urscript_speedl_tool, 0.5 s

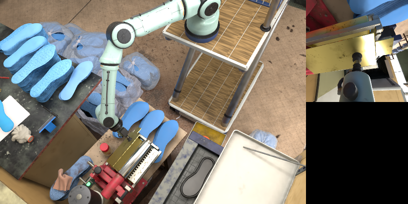R -237 1253 443, 49 77 -40, 63 0 78, 0. Camera 1475, -9 88 46, 100 10 0

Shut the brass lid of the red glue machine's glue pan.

speedl(in_tool([0.009, 0.002, 0.035, 0.01, 0.71, 0.01]), a=5)
rq_move(255)
